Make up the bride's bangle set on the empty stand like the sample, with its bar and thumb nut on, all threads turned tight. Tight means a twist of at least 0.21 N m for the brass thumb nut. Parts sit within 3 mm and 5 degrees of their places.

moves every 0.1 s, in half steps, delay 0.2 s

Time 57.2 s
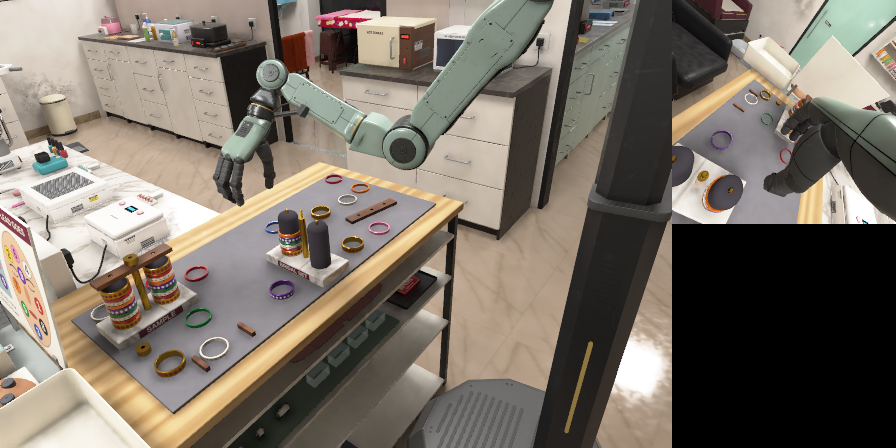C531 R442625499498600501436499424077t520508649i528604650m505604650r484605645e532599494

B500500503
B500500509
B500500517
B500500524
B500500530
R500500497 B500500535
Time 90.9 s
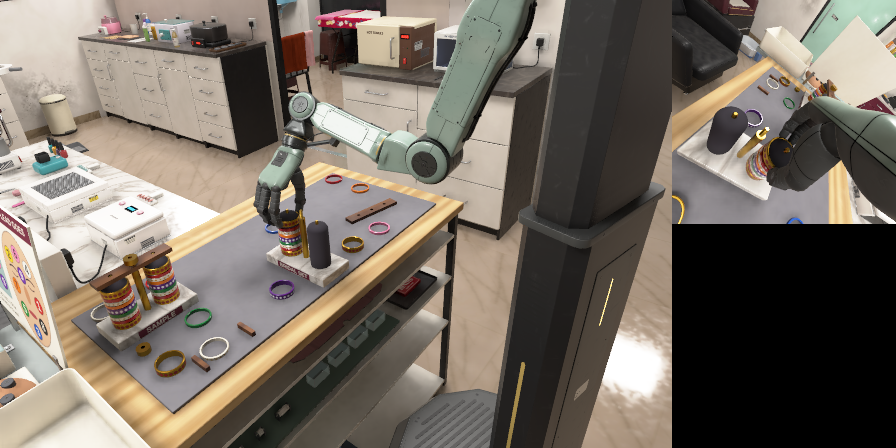C531 R459646507500600501435501424057t519517649i527594650m505593650r484587646e544604485

R487446479500502500500t500492500i500509500m500510500r500514500
R475450457t500493500i500508500m500509500r500514500
R459470433
R448492415499502499500
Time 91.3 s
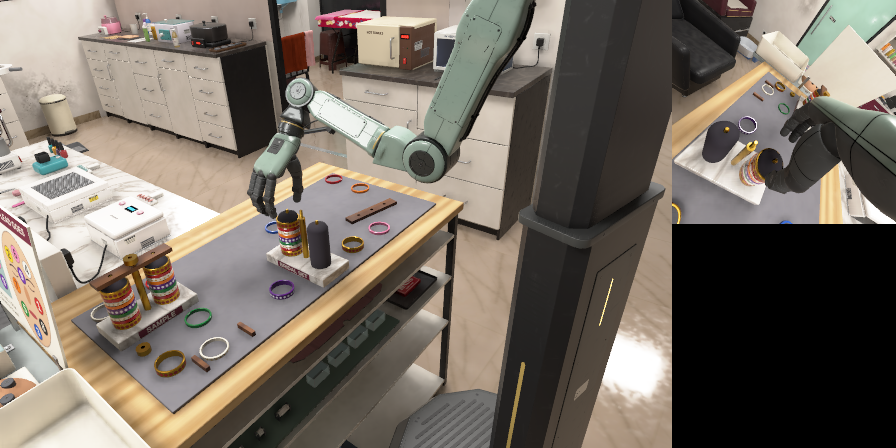C531 R457636504499600501435501424071t519511649i527601650m505601650r484598646e543604485

R444506408
R444514408499502501500
R445522410
R445526410499502501500
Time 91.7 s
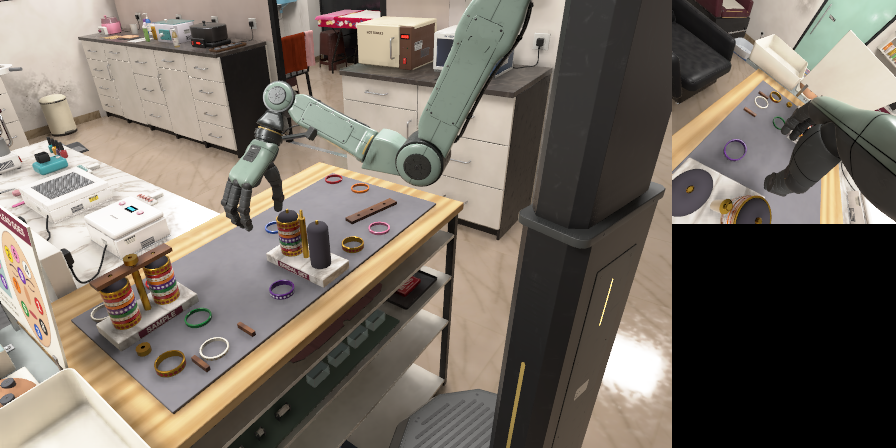C531 R446635485501600501434501425077t519508649i527604650m505604650r484604646e538603481

R444528411499504501500
R445530410
R447530411
R447530411500502503500
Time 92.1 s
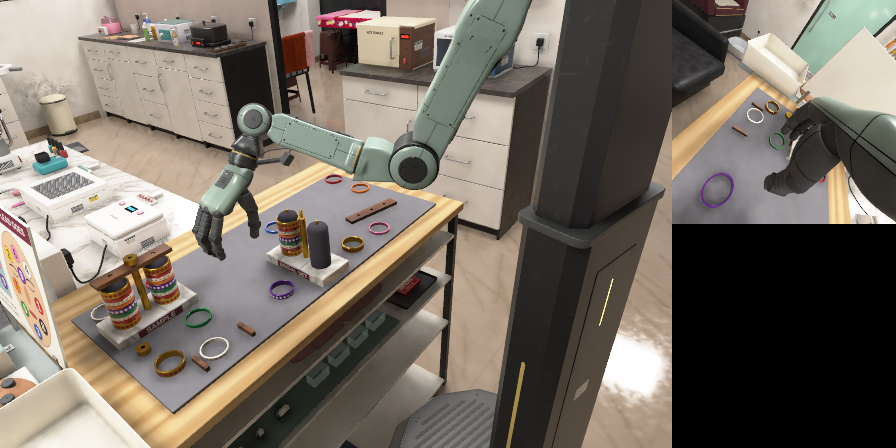C531 R433641465501600501432501426077t519508649i527604650m505604650r484605646e533602475

R445530412
R445534412497502503500
R445536412497504503500
R448540415
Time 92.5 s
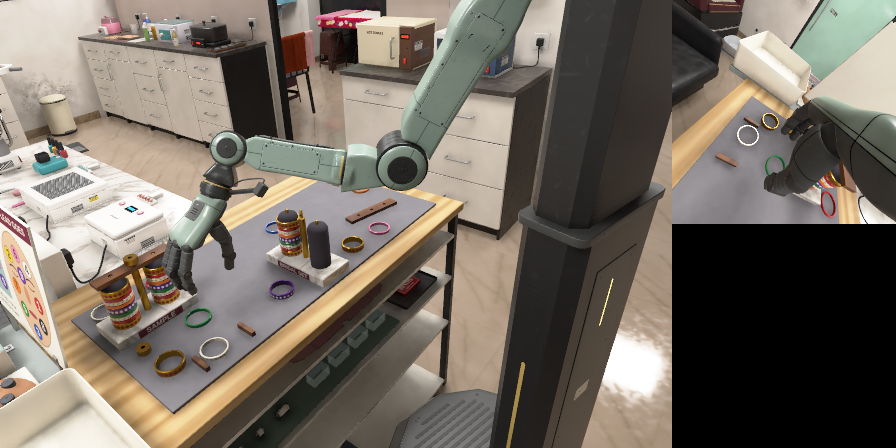C531 R422647445501600501432501427077t519508649i527604650m505604650r484605646e525598469

R453544422
R456548430500502503500
R465548444
R473548458497502503500
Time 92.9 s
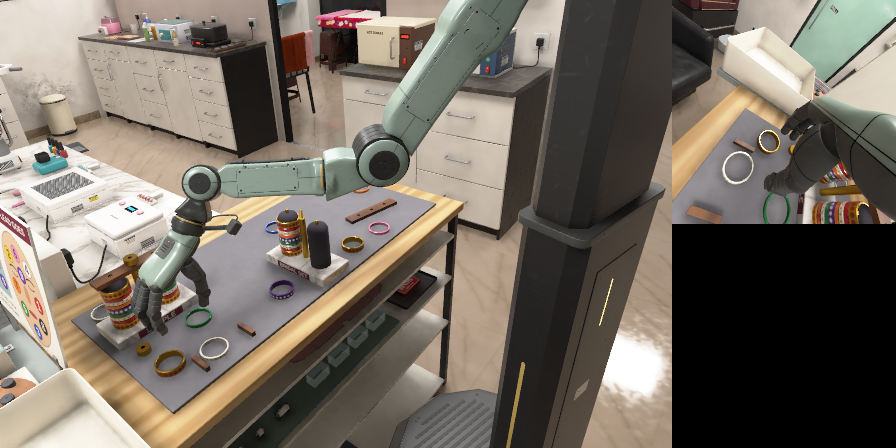C531 R411656427501600501431501428077t519508649i527604650m505604650r484605646e514592462

R478548468497502503500
R484544479
R493536490
R499524499
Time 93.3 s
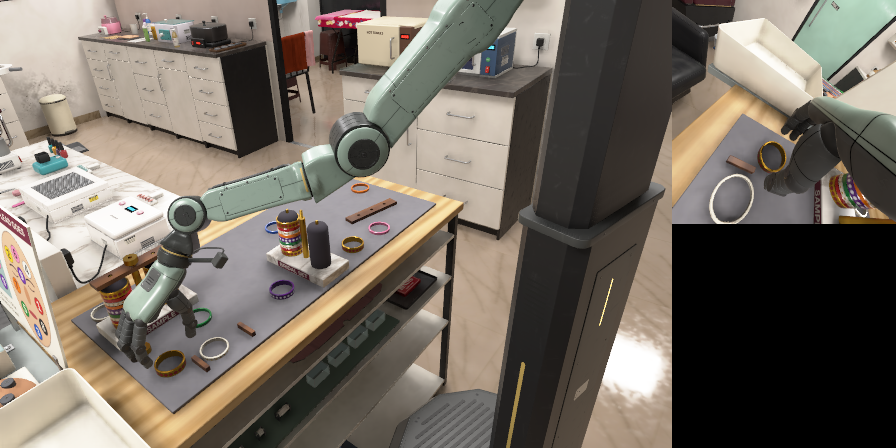C531 R405667418501600500430500429077t519508649i527604650m505604650r484605646e504584456

R500510500
hold
hold
R500502500500502500500
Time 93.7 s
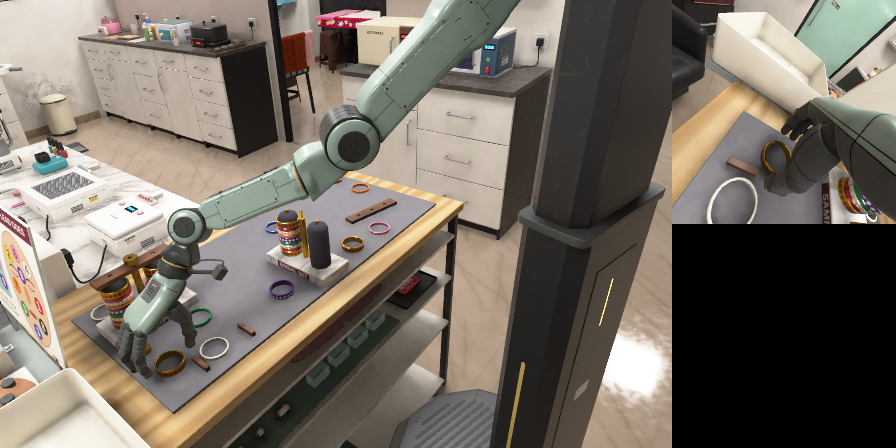C531 R404671417500600500430500429077t519508649i527604650m505604650r484605646e500579455

R499512501t500504500i500497500m500496500r500497500
R497522503t500507500i500493500m500493500r500493500
R499518501t500510500i500490500m500490500r500490500
R500508500t500511500i500489500m500489500r500489500
